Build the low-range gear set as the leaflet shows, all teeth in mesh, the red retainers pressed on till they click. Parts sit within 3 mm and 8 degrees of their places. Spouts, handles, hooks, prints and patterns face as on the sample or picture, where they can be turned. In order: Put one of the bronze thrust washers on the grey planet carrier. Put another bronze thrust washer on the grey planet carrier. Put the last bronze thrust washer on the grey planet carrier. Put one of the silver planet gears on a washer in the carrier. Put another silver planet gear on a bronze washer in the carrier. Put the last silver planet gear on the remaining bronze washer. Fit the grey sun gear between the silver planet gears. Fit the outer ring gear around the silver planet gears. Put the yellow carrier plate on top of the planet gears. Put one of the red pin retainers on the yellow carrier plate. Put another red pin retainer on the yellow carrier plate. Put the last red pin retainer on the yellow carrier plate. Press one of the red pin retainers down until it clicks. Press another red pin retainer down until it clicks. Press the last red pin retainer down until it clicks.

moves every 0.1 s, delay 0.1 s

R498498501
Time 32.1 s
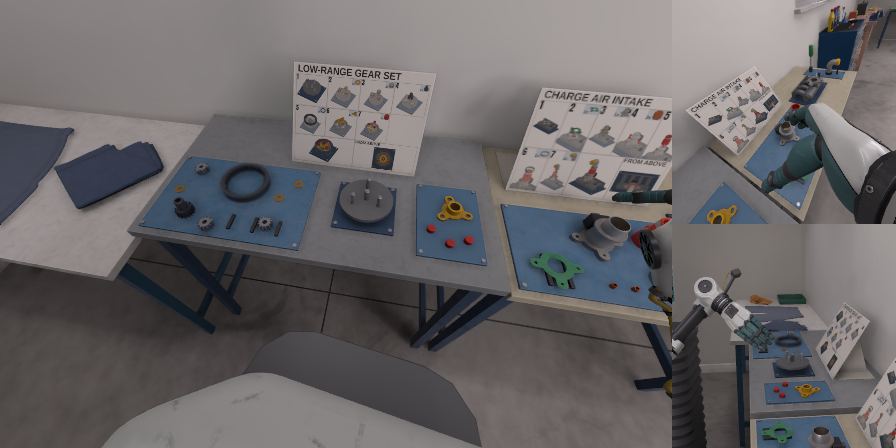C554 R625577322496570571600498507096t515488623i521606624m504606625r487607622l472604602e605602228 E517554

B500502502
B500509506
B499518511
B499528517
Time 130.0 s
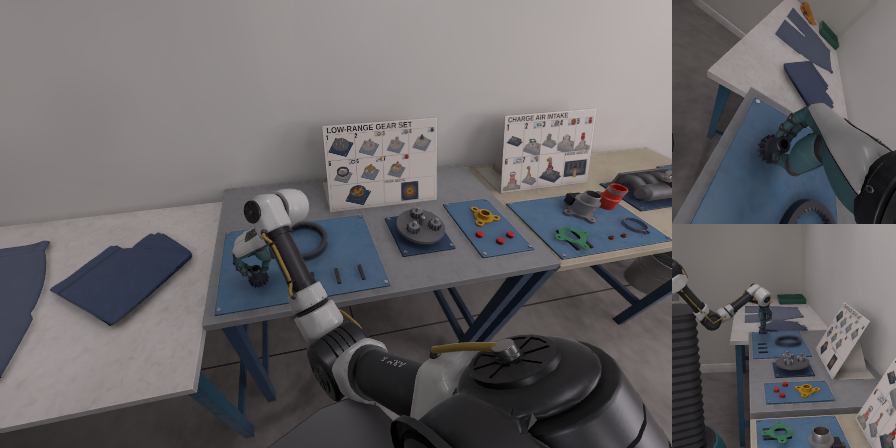C543 R448639355500600500400500492018t515530624i524563625m506563625r490541557l478541552e502618293 E467543

R504493501500501500500
R513486505500502500500r499501499l500501499
R528481511500504500500
R543482517500506500500
R553486522500508500500
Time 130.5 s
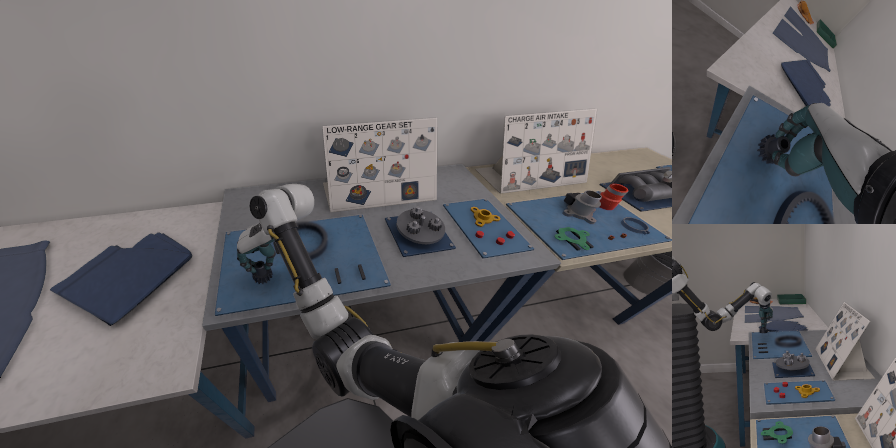C543 R454635358500600500400500496018t515530624i524563625m506563625r490542556l478542551e510619298 E467543

R557489524500509500500
R558489524500509500500
R559490524499509500500
R558489524499508500500
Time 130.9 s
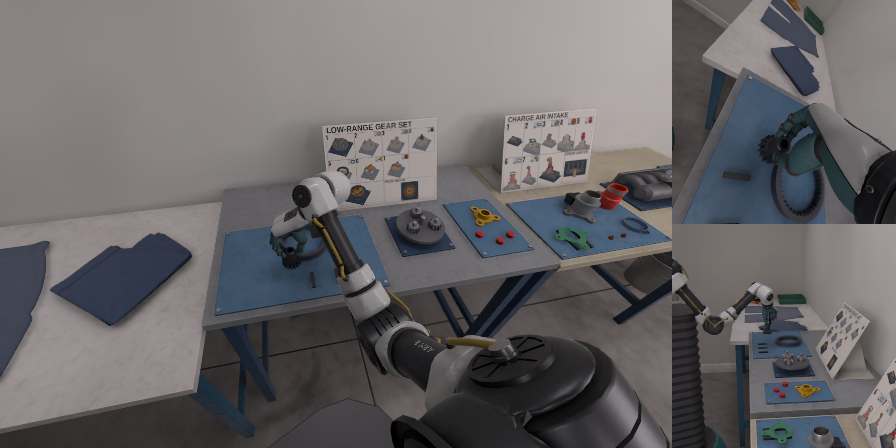C544 R472632366500600500400500506018t515530624i524563625m506563625r490542556l478542551e526619304 E467543

R559490524500509500500
R558489524500509500500
R559490524500509500500
R558489524500509500500
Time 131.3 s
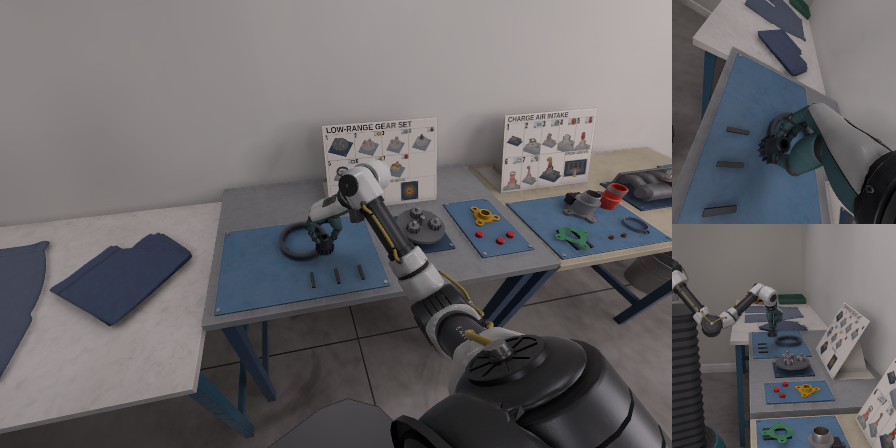C544 R494629376500600499401500517018t515530624i524563625m506563625r490542556l478542551e552612310 E467543

R559490524500509499500
R558489524500509500500
R558490524500509500500
R559489524500509500500
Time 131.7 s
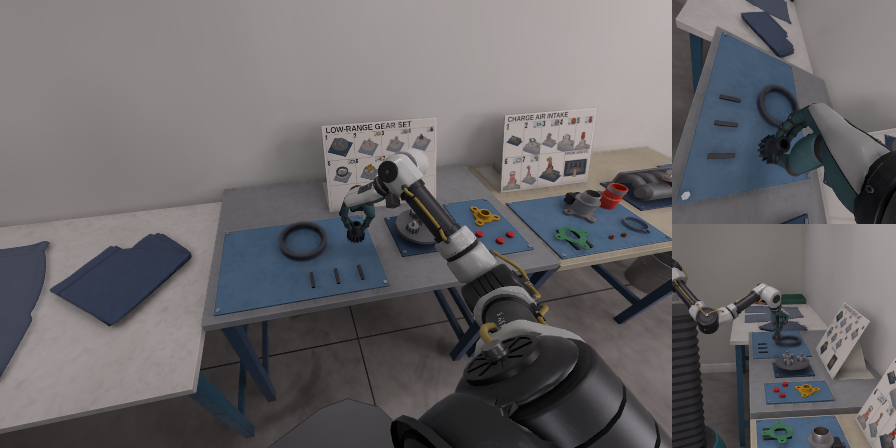C544 R516627386500600499404500528018t515530624i524563625m506563625r490542556l478542551e572599312 E467543

R559490524500509500500
R559489524501509499500
R558490524501509499500
R557490524500508499500
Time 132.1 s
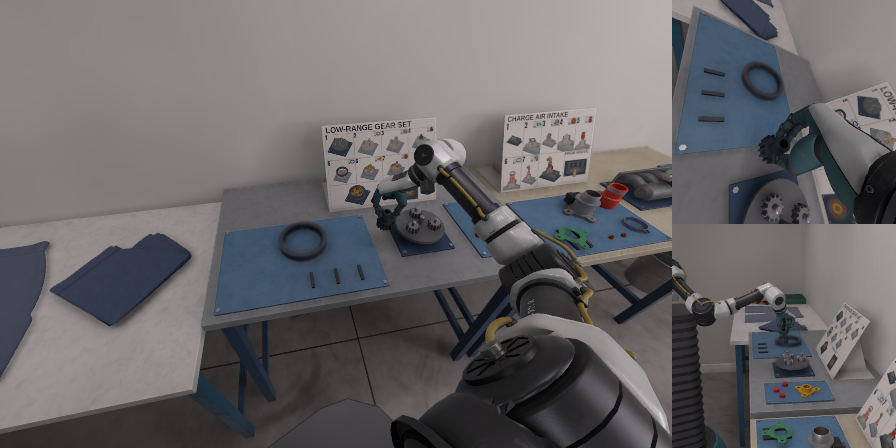C544 R541623396500600499409500541018t515530624i524563625m506563625r490542556l478542551e584585313 E467543

R555491523500508500500
R550495520500507500500
R542500516500507500500
R528504510
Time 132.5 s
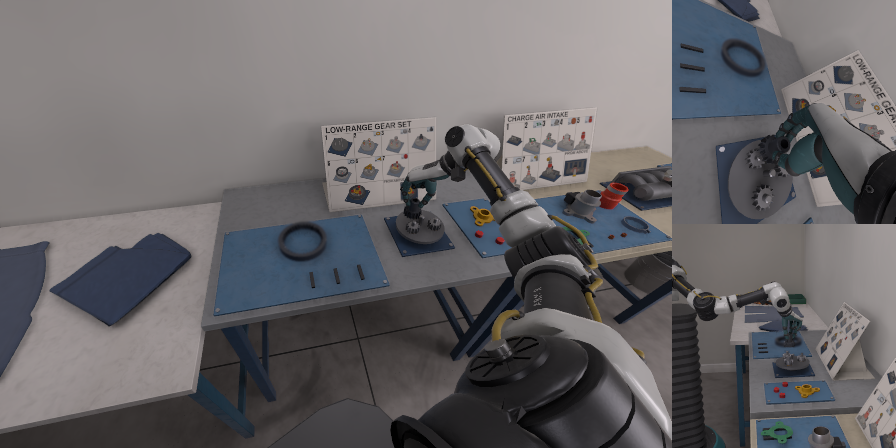C544 R561622405499600499413500550018t515530624i524563625m506563625r490542556l478542551e581581317 E467543

R516506505500503499500
R505505500
R501504498
R500501497
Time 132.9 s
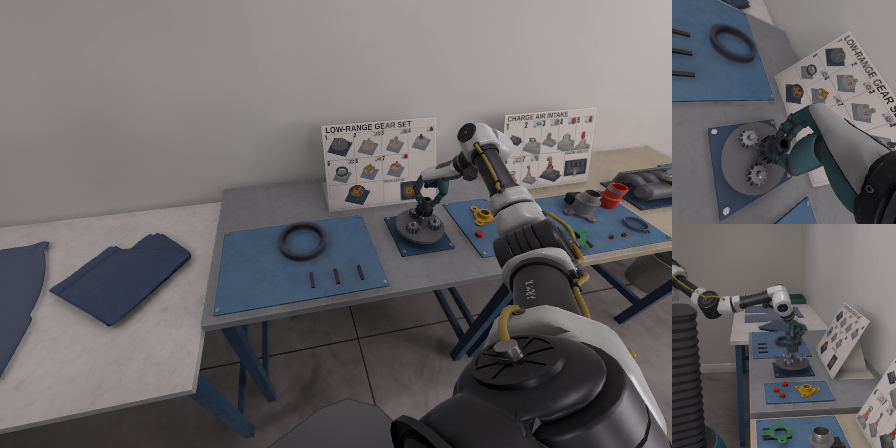C544 R567625408499600498415500553018t515530624i524563625m506563625r490542556l478542551e578581319 E467543

R500499498
hold
R499497498
hold
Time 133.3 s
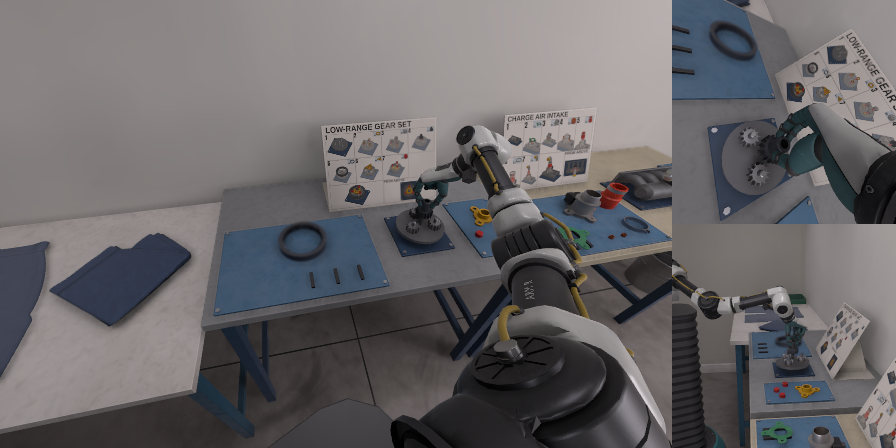C544 R567626408500600498415500553018t515530624i524563625m506563625r490542556l478542551e578581319 E467543

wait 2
R499496497
R499496496
hold
R499496496
hold
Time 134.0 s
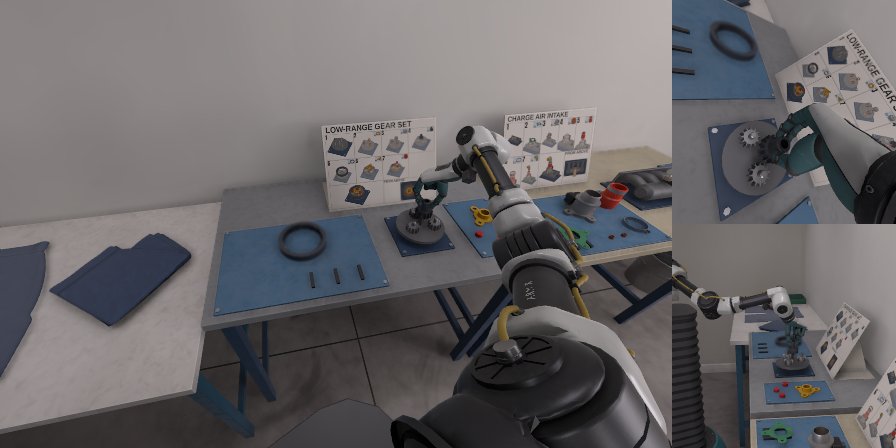C544 R567626408500600499415500553018t515530624i524563625m506563625r490542556l478542551e578581319 E467543

hold
hold
R500497498
R500498498
R499499497
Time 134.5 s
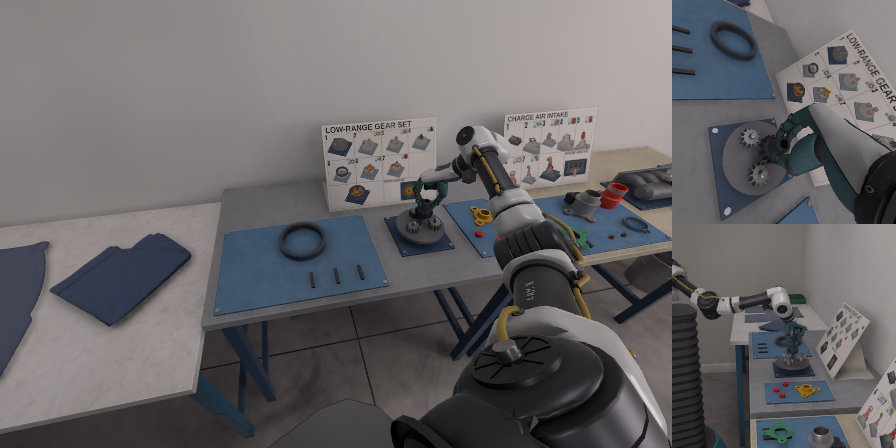C544 R567626408500600499415500553018t515530624i524563625m506563625r490542556l478542551e578581319 E467543

R499500497
R500501497
R500502498
R499504497
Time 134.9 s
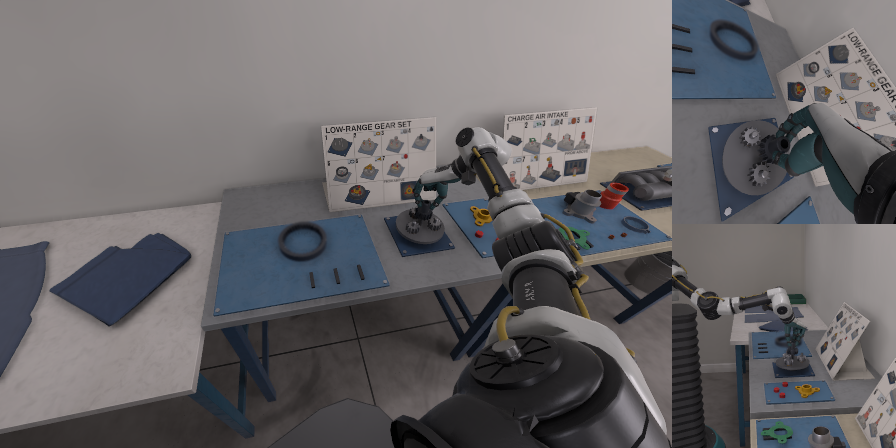C544 R567627408500600498415500553018t515530624i524563625m506563625r490542556l478542551e578582319 E467543

R499505497
R499506497
R500505498
R499503498
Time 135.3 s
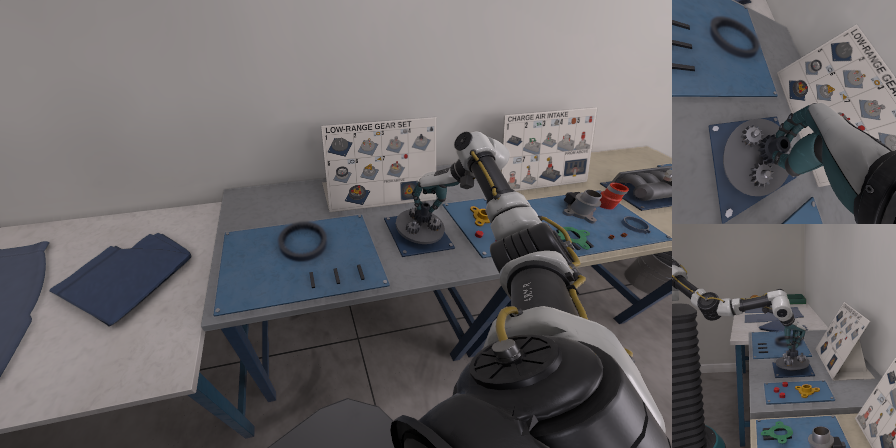C544 R567630408500600499415500553018t515530624i524563625m506563625r490542556l478542551e577583319 E467543

R499502497500500500500
R499502497
R500504497
R500505497
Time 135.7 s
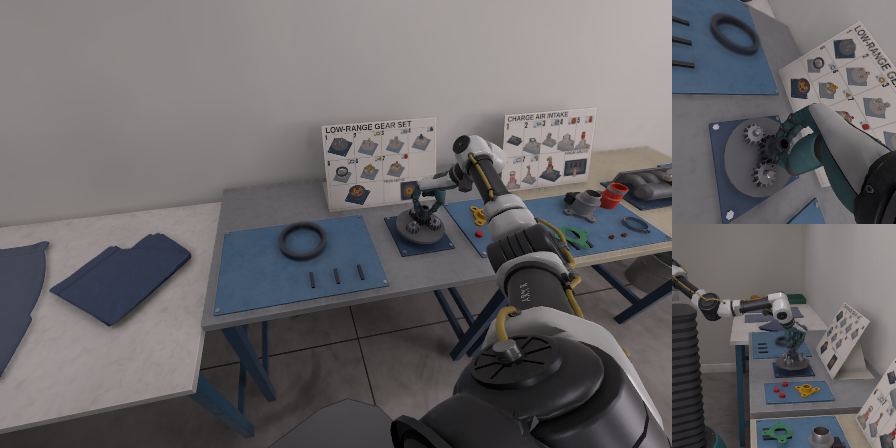C544 R567633408499600498415500553018t515530624i524563625m506563625r490542556l478542551e576584319 E467543

R499506497
R499505497
R499503497
R500500497
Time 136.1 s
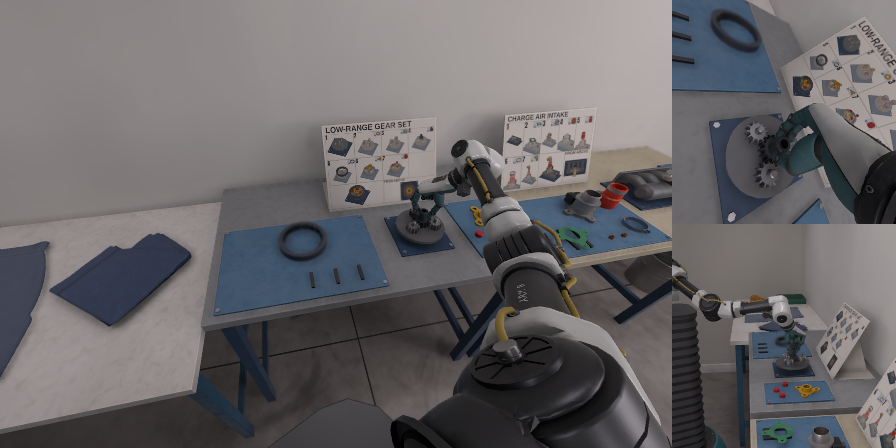C544 R567636408499600498415500553018t515530624i524563625m506563625r490542556l478542551e575584319 E467543

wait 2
R499497497t502520493i498489496m500491496r500501500
Rt501507498i499496499m500497499
Rt500499500i500501500m500501500r500499500
Rt500497500i500503500m500503500r500499500
R500496497t500496500i500505500m500505500
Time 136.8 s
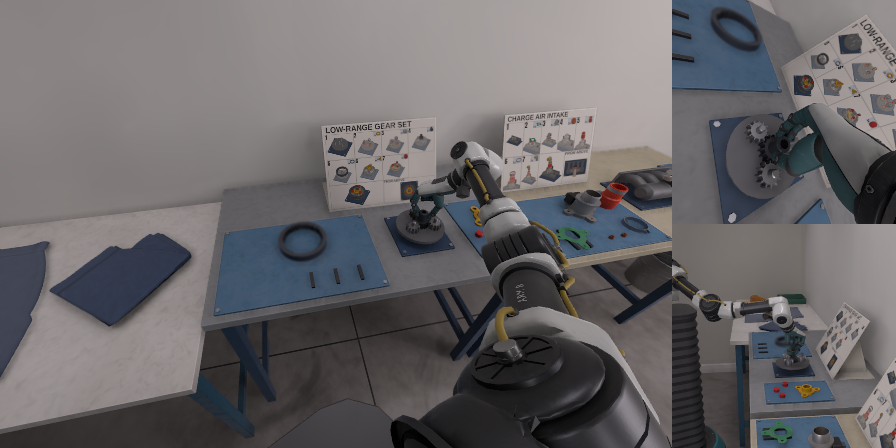C544 R567637408499600498415500553022t515528624i524565625m506564625r490542556l478542551e575585320 E467543

R500495497t500495500i500506500m500506500r500500503l500498504
R499491497i500504500r500499504l500499503
R499486497t500498500r500499507l501498505
R499480498m501500500l501500503
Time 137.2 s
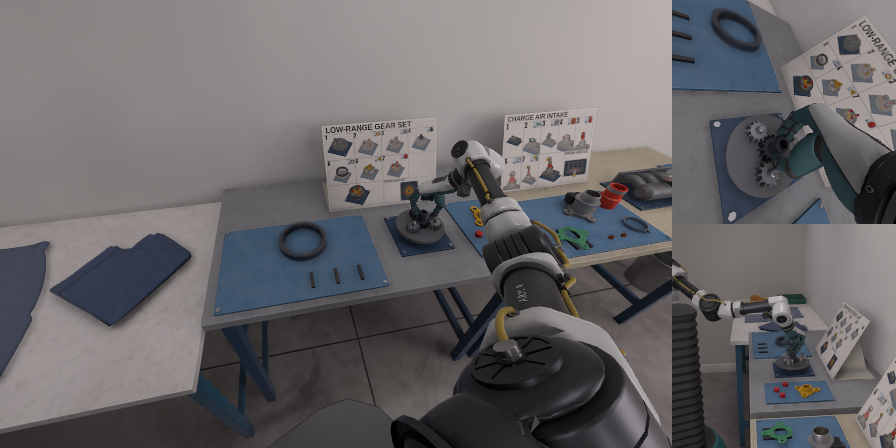C544 R567635408500600498415500553032t515523624i524571625m506570625r490541560l478540554e576584319 E467543

R499478498r500500504l500500503
R499484498l500500502
Rr500500502
Rl501500501
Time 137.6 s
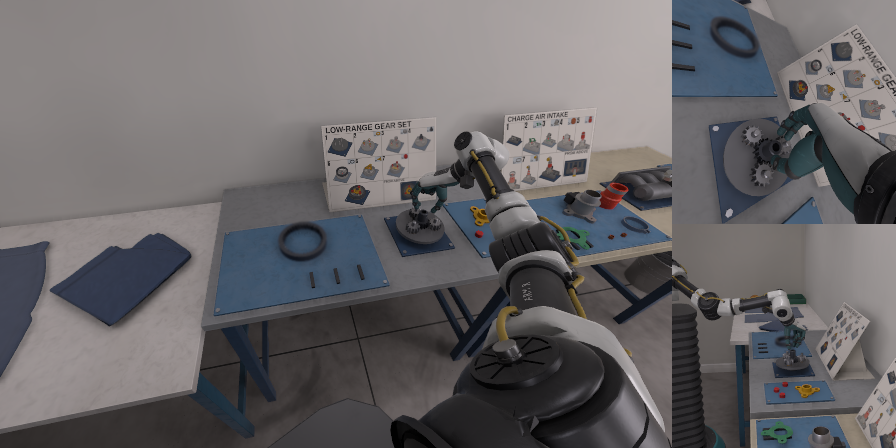C544 R567629408500600498415500553032t515523624i524571625m507570625r490541565l478540558e578582319 E467543

Rl501500501
hold
Rl500499501
Rt500503500i500497500m500498500
R495499497t501506499m500497499r500500499
R488500497500499500500t500502500m500498500r500499500
R471499496t500507499i500496499m500496499r500500499l501500499
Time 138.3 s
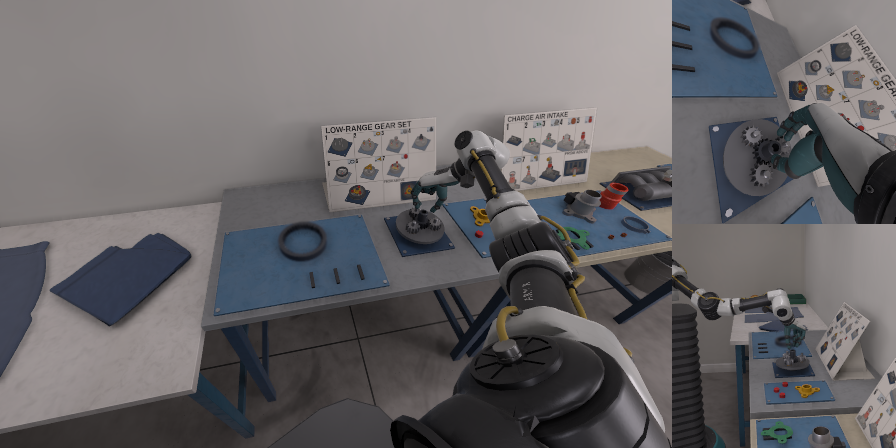C544 R566629408499600498415500553026t515527624i524568625m507568625r490540566l478539559e578583319 E467543

R454498496500498500500t500498501i500499500m500501501r500500501l501500500
R443500495t500507499i500496499m500497499r500500499l500500499
R438503495501498500500t500497501i500502501m500502501r500500501l500500501
R437505495
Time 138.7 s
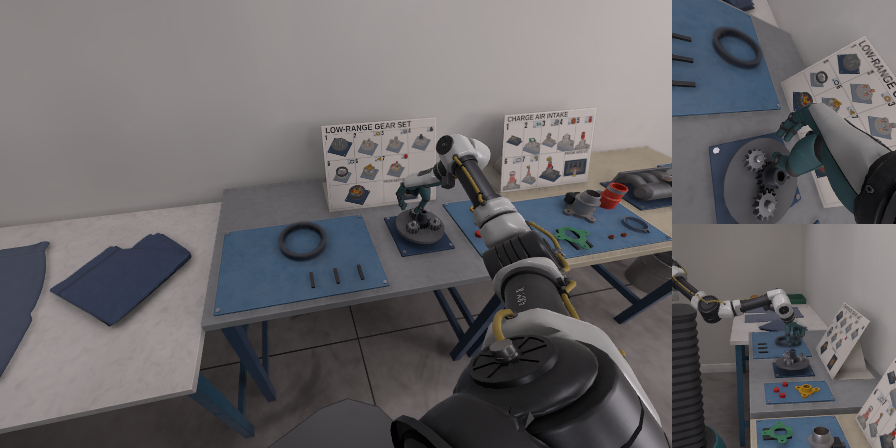C544 R550630407500600498414501551020t515530624i524565625m507566624r490540565l479539559e573590318 E467543

R438506496500498500500
R438506496500498500500i500501500
R438506496500498500500
R438506495501498500500
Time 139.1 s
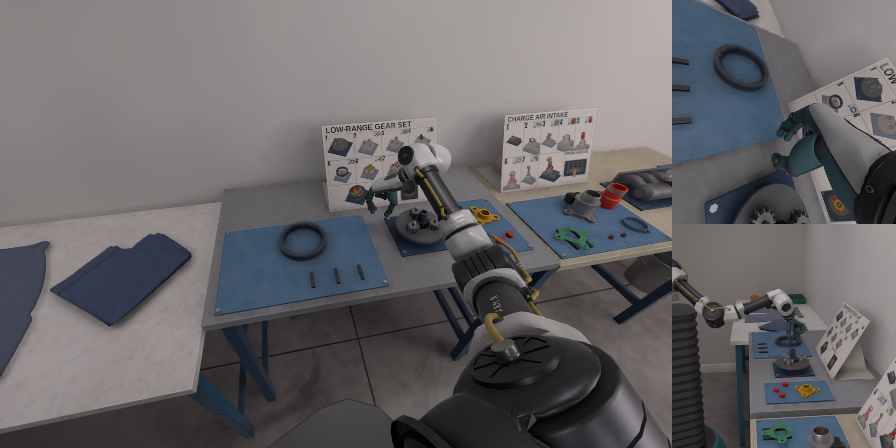C544 R527633406500600499413501549027t515526624i524568626m507568625r490540566l479539560e559599319 E467543

R439506495501498500500
R438506495501498500500
R438506495500498500500
R439506496500498500500
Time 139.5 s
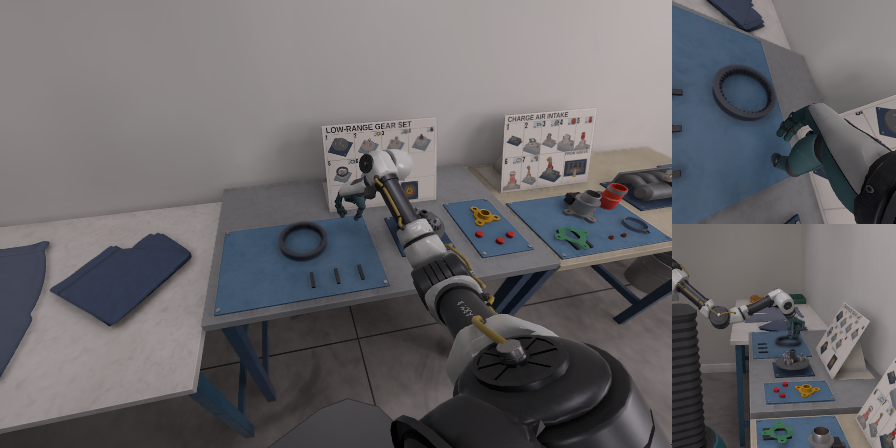C544 R504636404500600499412500547027t515526625i524568626m507568625r490540566l479539560e541604320 E467543

R439506496501498500500
R439506496501498500500
R439506495501498500500
R442507495
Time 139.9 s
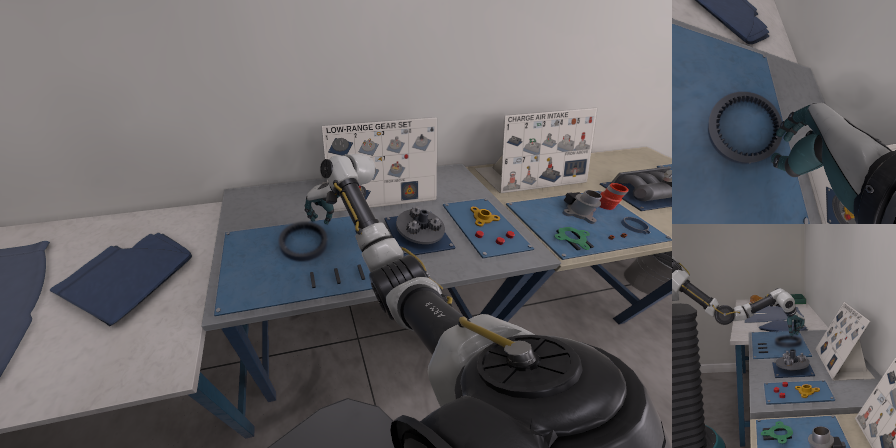C544 R484638403500600499411500545027t515526625i524568626m507568625r490540566l479539560e526604320 E467543

R446508495501498500500
R456509496
R465510497
R479512498
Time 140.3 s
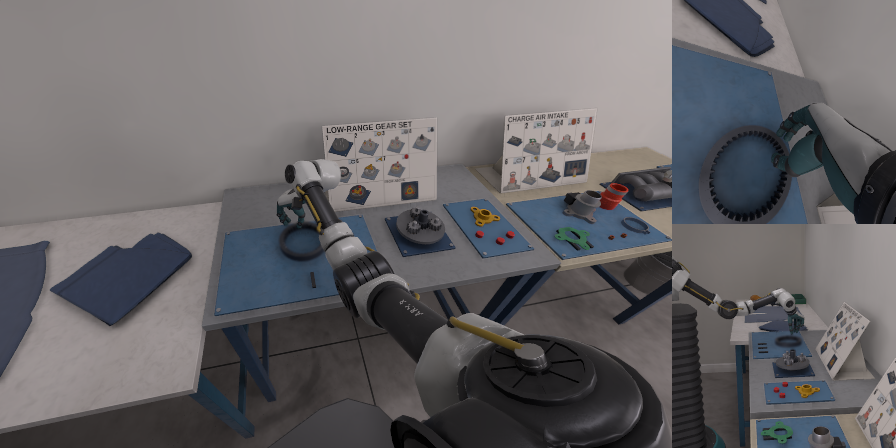C544 R462643402500600500409500542027t515526625i524568626m507568625r490540566l479539560e509599319 E467543

R489512498
R497507498
R499502498
hold
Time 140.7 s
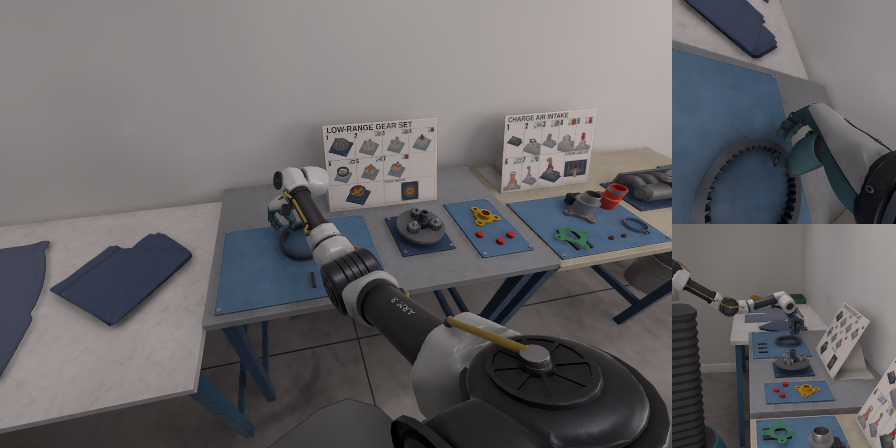C544 R458647402500600500409500542027t515526625i524568626m507568625r490540566l479539560e507598319 E467543

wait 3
R500498499
R500498500
hold
hold
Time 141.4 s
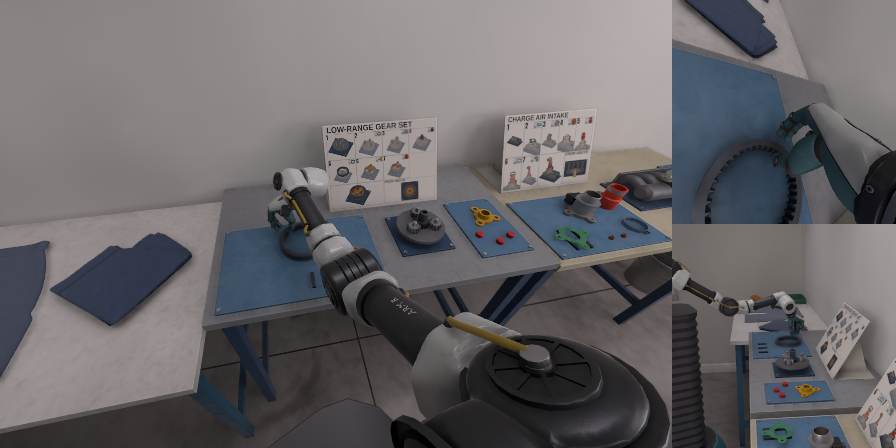C544 R458647402500600500409500542027t515526625i524568626m507568625r490540566l479539560e506598319 E467543

hold
R501504499
R502509499
R501512499
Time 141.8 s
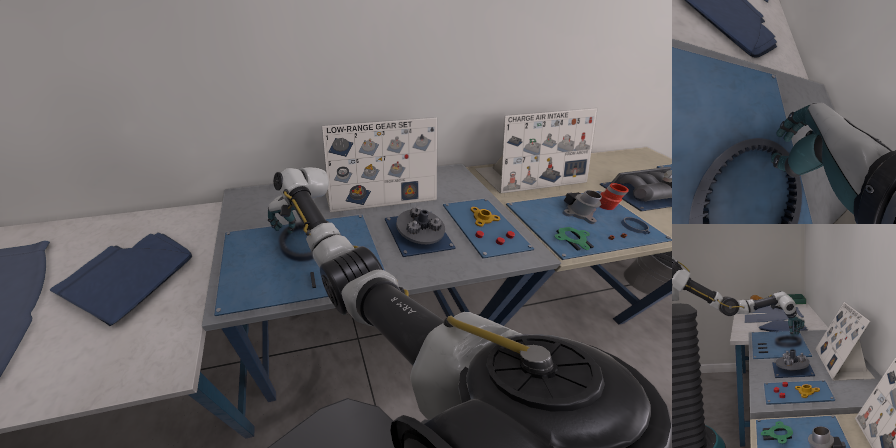C544 R458648403500600500409500543027t515526625i524568626m507568625r490540566l479539560e506598319 E467543

R500509499
R500508499
R500507499
hold
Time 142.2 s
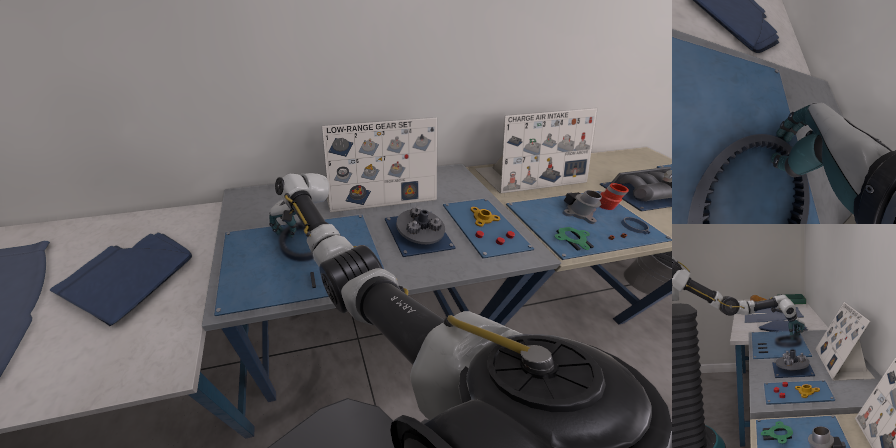C544 R458653403500600500409500543027t515526625i524568626m507568625r490540566l479539560e506597320 E467543

hold
hold
Rt500506500i500494500m500495500
hold
Rt500506500i500494500m500494500
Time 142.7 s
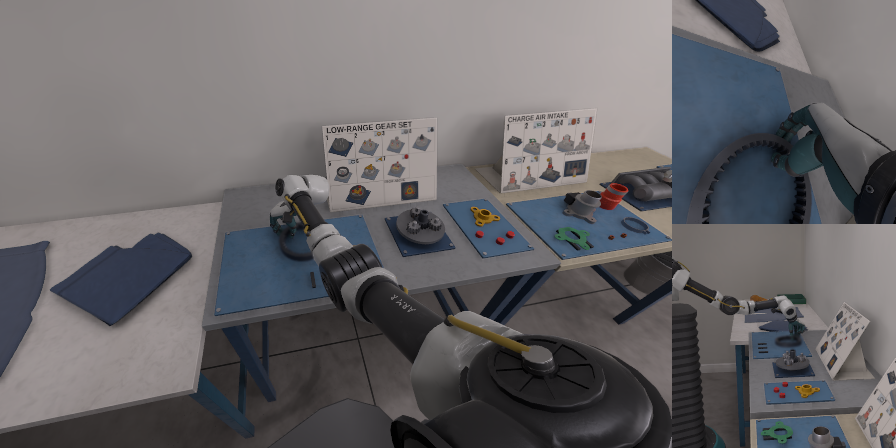C544 R458653403500600500409500542022t515528625i524565626m507565626r490540566l479539560e506596320 E467543

Rt500505500i500494500m500494500
Rt500505500i500494500m500494500
Rt500504500i500497500m500494500
Rt501517494i498492496m499493496r500500498l500500499
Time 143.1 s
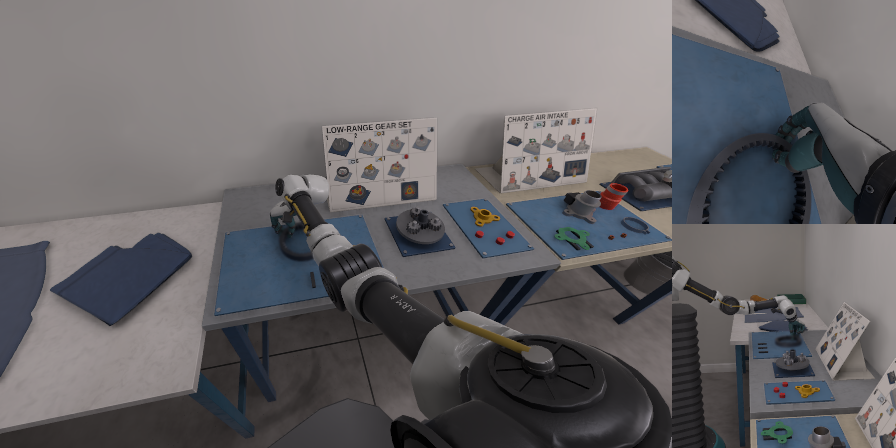C543 R458653403500600500409500543012t515531625i524559626m507559626r490540566l479539560e506596320 E467543

Rt503532485i497485493m499487492r500500497l501500497
Rt504535482i497483492m499486491r500500497
Rt504535482i497482492m499484491r500500497l501501497
Rt504538479i496480491m498482490r500500497
Rt504539479r500500497l500500498
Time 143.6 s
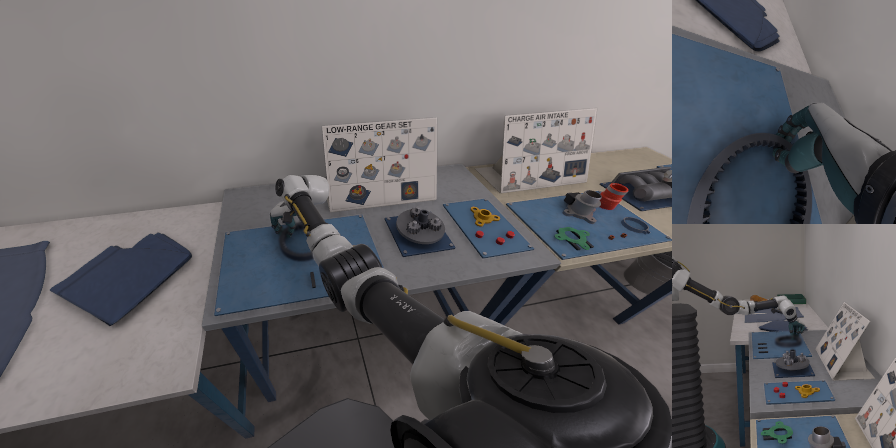C544 R458653403500600500410500543008t517535624i524558625m508558625r490540563l479539557e506597320 E467543

Rt504538480r500500497l500500498
Rt507538479i502478490l500500498
R501495499501500501500t508539478m504482490r500501497l500501498
R501490498502500504500t507539478l500501498
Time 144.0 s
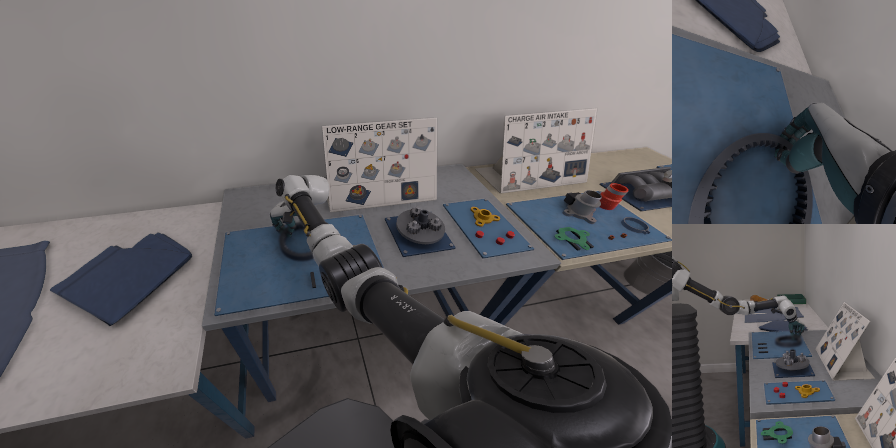C544 R459653403500600500409500542008t514535624i519558625m501557624r490540559l479540554e506597320 E467543

R503482496504500508500t504539479r500501498
R507473495506500512500t502537480i498480491m496483491r500501498l500501499
R512465494508500516500t501535482i498482492m495485492l500501499
R516461492510500520500t500533484i499484493m495486492r499501499
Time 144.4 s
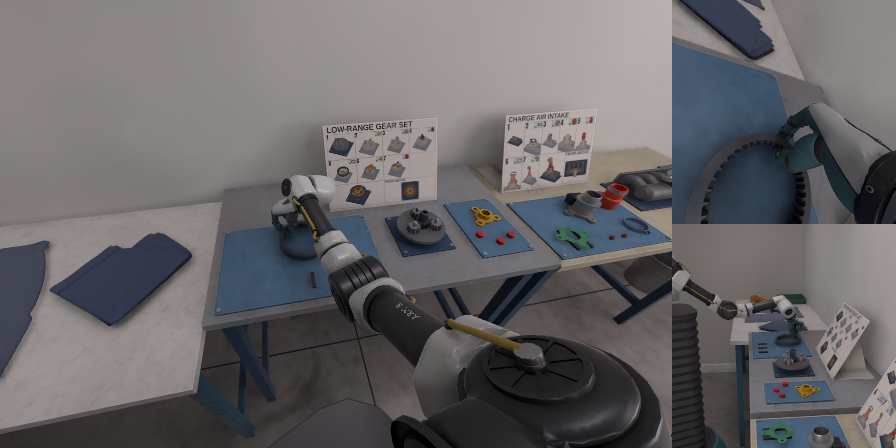C544 R459649402491600504410490542008t517534624i522558625m510557624r490541557l478541552e512603316 E467543

R520458490511500522500t500531485i499485494m496486493r499502499
R524459487511500523500m498487493
R527459486511499523500t501531486i497487495m499488494
R529461485510499522500
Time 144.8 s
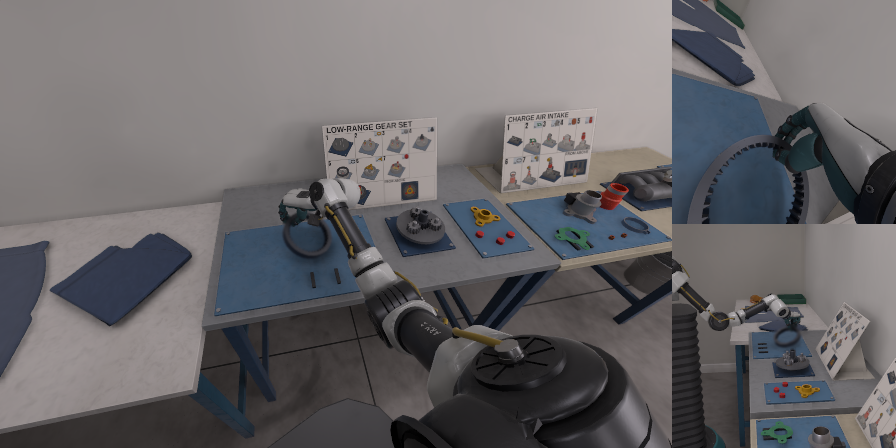C544 R465635400465592517417461539009t516533624i524557625m506557624r490543556l478542551e530614310 E467543

R528464485509499520500
R524468487508500517500t501533485i498489496m499491496
R519473489506500513500i498491496
R514478491504500508500m500492497
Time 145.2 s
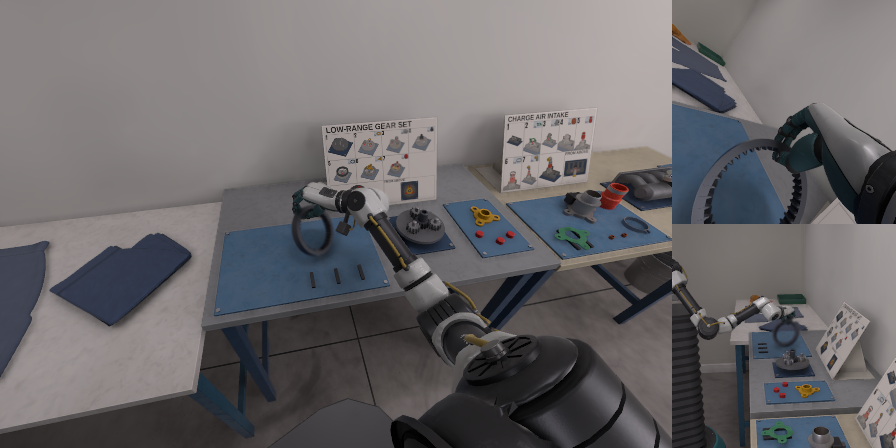C544 R475622395440575528432434532009t515531625i523555624m506556623r490543556l478542551e557614304 E467543

R509485493502500504500
Rt503535484m500491496
R501494498500500500500
hold
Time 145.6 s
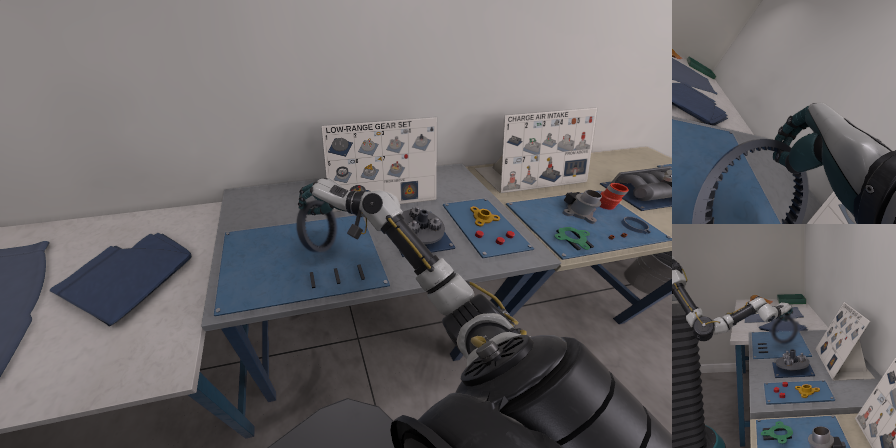C544 R478618393436570530436429530009t514531625i523555624m506556624r490543556l478542551e562613303 E467543

hold
R502491498
R504486499500499498500
R508479500
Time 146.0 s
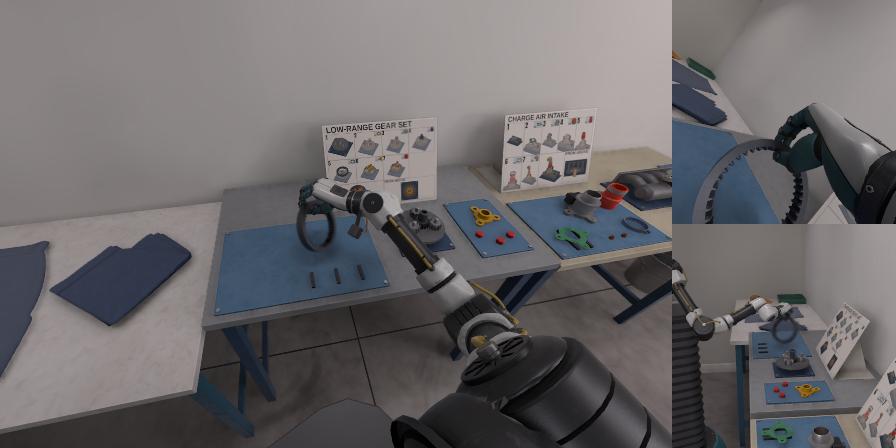C544 R478617393435570530436429530009t514531625i523555624m506556623r490543556l478542551e563613303 E467543

R512475501500498499500
R518469501500498499500
R523466502499497499500
R526465503499497499500t503536483
